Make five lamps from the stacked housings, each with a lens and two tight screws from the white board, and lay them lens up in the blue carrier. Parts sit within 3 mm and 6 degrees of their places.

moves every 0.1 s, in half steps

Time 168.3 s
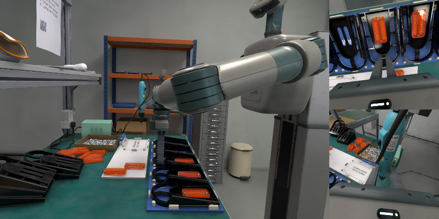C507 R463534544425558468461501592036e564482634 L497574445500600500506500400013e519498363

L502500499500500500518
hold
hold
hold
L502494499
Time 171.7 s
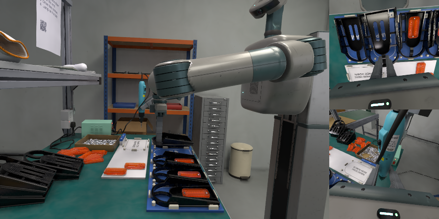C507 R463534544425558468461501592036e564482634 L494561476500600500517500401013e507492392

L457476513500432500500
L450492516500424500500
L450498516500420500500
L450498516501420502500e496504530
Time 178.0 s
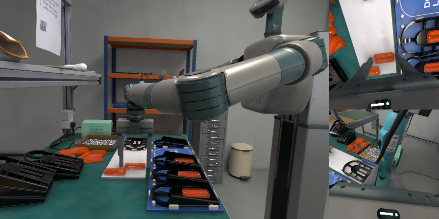C507 R463534544425558468461501592036e564482634 L474573431501600499600499506087e522501360

hold
hold
hold
L502494499502500501496
L502474499
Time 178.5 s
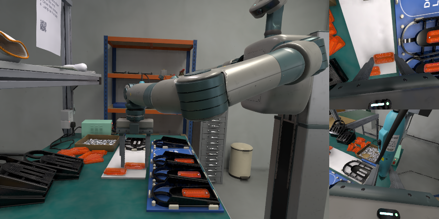C507 R463534544425558468461501592036e564482634 L474573431501600499600499506076e522501360

L501452502500498500500
L499434527499484502500e478468521
L495432557500466500500e465470546
L492450593500446500500e455484575
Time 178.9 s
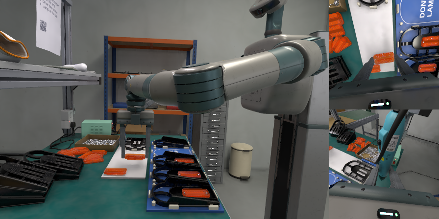C507 R463534544425558468461501592036e564482634 L474564435500600500599500514076e519496363

L487474617500432500500
L485492633500426500500
L484498637500422500500
L486498637499422502500
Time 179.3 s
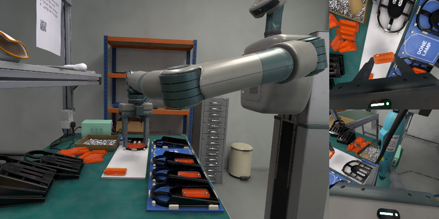C507 R463534545425558468462501592036e564482634 L471561457501600500584499554076e511497382

L486498635499420502500
L486498635501420502500
L486500635501420502500e482506636
L486500635501422502500e489502640
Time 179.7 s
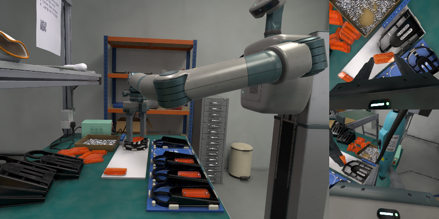C507 R463534544425558468461501592036e564482634 L468561480501600500549500587076e506499405

L484500635501422502500e494494644
L485502631501426502500e505496642
L489506617501432502500
L493518581501452502500
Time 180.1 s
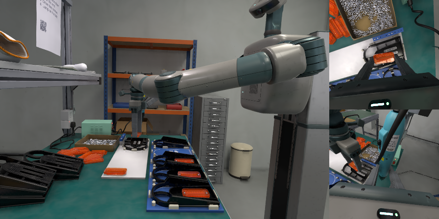C507 R463534545425558468462501592036e564482634 L466562503501600500506500600076e507499429

L497530543501474502500
L499530512501490502500
L500520500
L502508499
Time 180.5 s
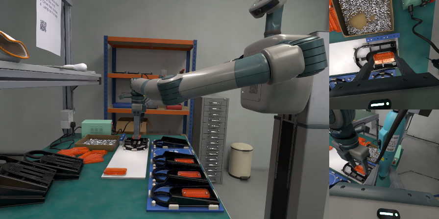C507 R463534544425558468461501592036e564482633 L465567509500600500494500600076e508501435

L502502499
hold
hold
hold
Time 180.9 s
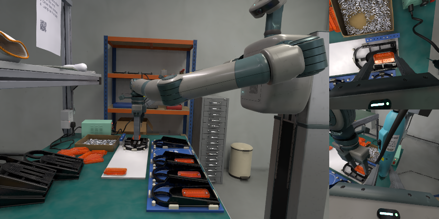C507 R463534545425558468461501592036e564482634 L465568509500600500495500600076e508501435

L505506497
L507514498500498500500
L507520498
L504520499
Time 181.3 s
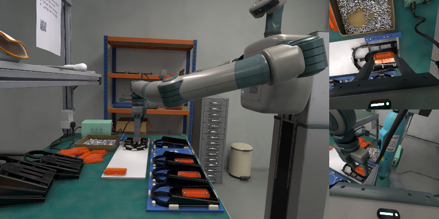C507 R463534544425558468461501592036e564482634 L465570509500600500494500600076e509503435

L502518499
L502516499
hold
hold
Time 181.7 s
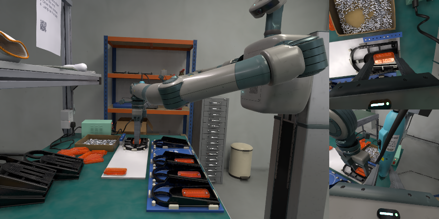C507 R463534544425558468461501592036e564482634 L465573509500600500494500600076e509504436

hold
L503500497502500501510
L503500497500500500503
L502496499
L504478501
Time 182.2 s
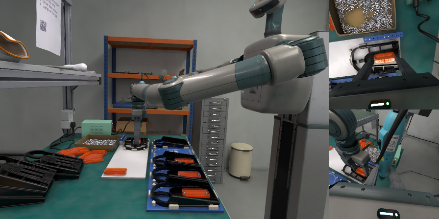C507 R463534544425558468461501592036e564482633 L465574509500600500494500600079e510505436

R501494496 L503456495
R491494479 L503438474
R479494455 L500434446
R457494422502500501500 L498450406e483482408
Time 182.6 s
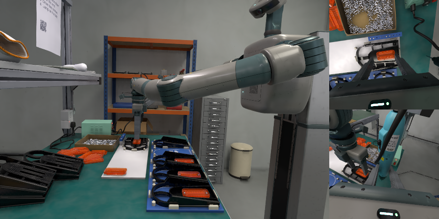C507 R462534542425558468461501592036e560483632 L466565506500600500494500600079e508501431

R439496395 L499472371
R429496377e372528416 L499488351
R430496375e376522406 L499492344
R443494396 L500494347
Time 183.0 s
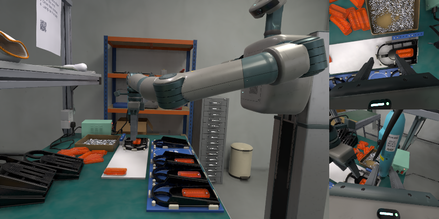C507 R450534523425559469461500592036e539487619 L464562483500600501494499600079e507501408

R459494423 L502494354
R479498455 L504494379
R491502479 L504496410498502499500
R500502494499498502500 L501496449
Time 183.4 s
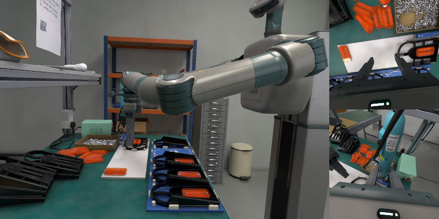C507 R444535513425558469462500592036e530489611 L464561461500600501494499600079e510502389

R502498499 L502498476
hold
hold
hold
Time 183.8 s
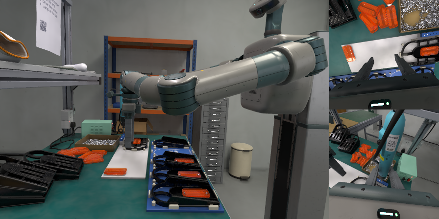C507 R444535513425558468461500592036e530489611 L464561458500600500495500600079e511502387

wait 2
R501500498
R501504498
R501508498
R501506498
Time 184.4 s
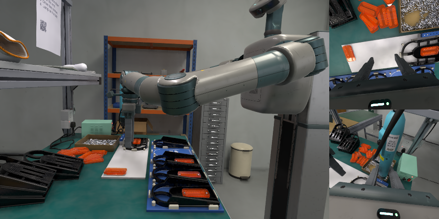C507 R444537513425558468461500592036e530490610 L464561458500600500495500600079e510502387

R502504499
hold
R503486497
R508472494
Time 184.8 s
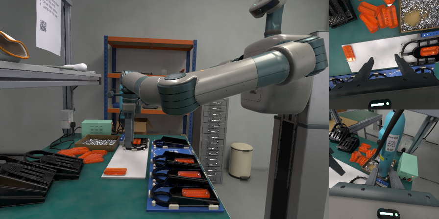C507 R443538513425558468461500592036e530490610 L464561458500600500495500600079e510502387

R530470481
R557478464
R579494451
R587506445
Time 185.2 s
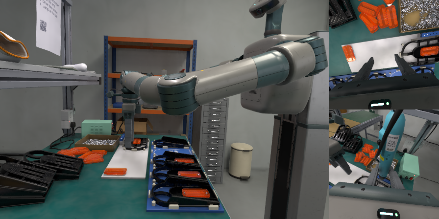C507 R451534508425558469461500592036e529491609 L464561458500600500495500600079e510502387

R580512449
R568514456
R545510473
R525508484 L502496499
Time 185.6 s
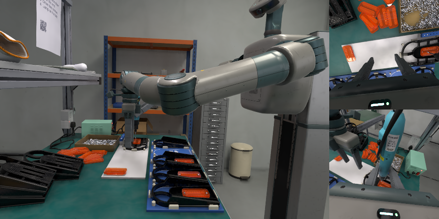C507 R462537501425558469461500592036e527496605 L464561458500600500495500600079e510502387

R510504492e497502495
R505504495
R505502497
R503500497
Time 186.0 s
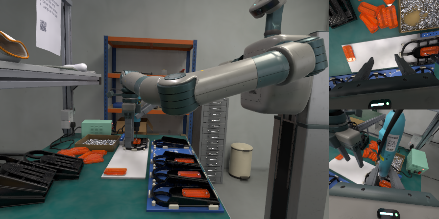C507 R463539500425558469461500592036e527496605 L464561458500600500495500600079e510502387

hold
hold
R505496497
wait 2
R503500497
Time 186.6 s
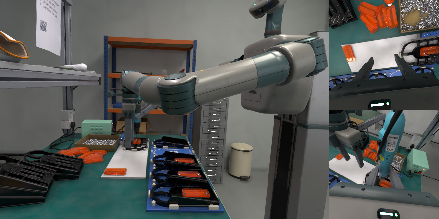C507 R463540500425558468461500592036e527497605 L464561458500600500495500600079e510502387

R503506497
R503508497
R505508497
R504504499
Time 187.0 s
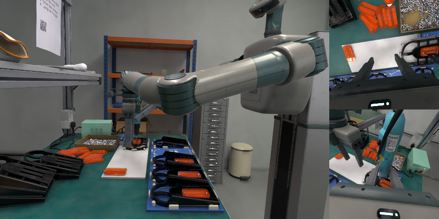C507 R463542500425558468461500592036e527498605 L464561458500600500495500600079e510502387

R504500501
hold
R504496501
R504500499
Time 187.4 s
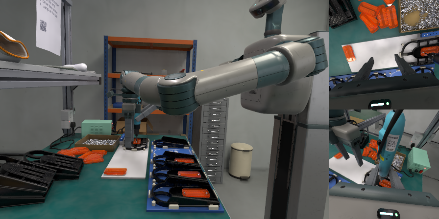C507 R463542501425558468461500592036e528498605 L464561458500600500495500600079e510502387

R504504499
R505508497
R503510497
R502512499
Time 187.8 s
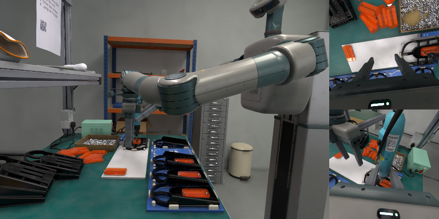C507 R463543501425557468461500592036e528499605 L464561458500600500495500600079e510502387

R502512499
R504512499
R502510499
hold
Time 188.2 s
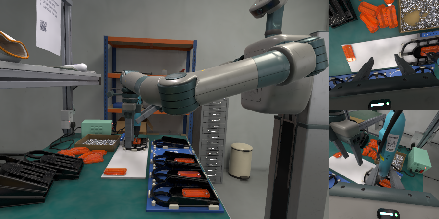C507 R463544501424557468461500592036e529500605 L464561458500600500495500600079e510502387

R502510499
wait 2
R502494499
R499478498
R483462495
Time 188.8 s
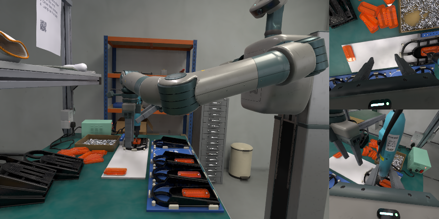C507 R463544501425558468461500592036e528500605 L464561458500600500495500600079e510502387

R460450493
R433444488
R416452488
R423466487
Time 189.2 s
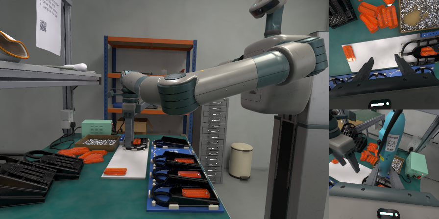C507 R453537500425559469461500592036e524494603 L464561458500600500495500600079e510502387

R441476490
R469488494
R486494496
hold
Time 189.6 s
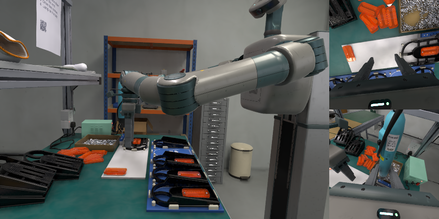C507 R445535499425559468461500592036e522492600 L464561458500600500495500600079e510502387

hold
hold
R502500499499500504500
R501504498
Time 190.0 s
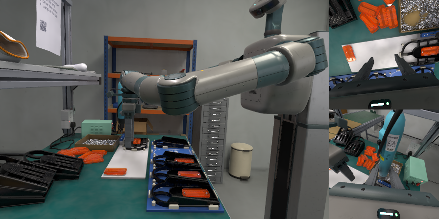C507 R445536499425558468461500592036e522493600 L464561458500600500495500600079e510502387

R501508498
R501508498
R502506499
R504502499499500502500
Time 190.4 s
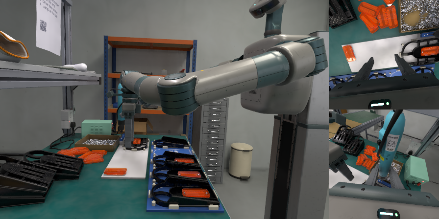C507 R444538499425558468461500592036e522494600 L464561458500600500495500600079e510502387

R503488497
R504476499e498484501
R514470510
R531474525
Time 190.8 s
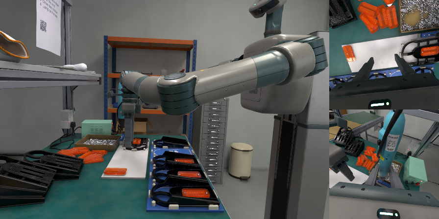C507 R445535500424557468461500592036e523492601 L464561458500600500495500600079e510502387

R552488545
R565496559
R568506564
R565512559
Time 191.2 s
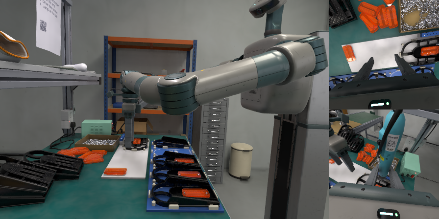C507 R456535510424557468461500592036e531492611 L464561458500600500495500600079e510502387

R553512549
R543510539
R527508522
R514508508
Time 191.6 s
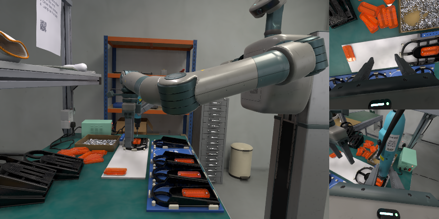C507 R462537516424557468461500592036e539492618 L464561458500600500495500600079e510502387

R506508502
R502506499
R502504499
R502502499
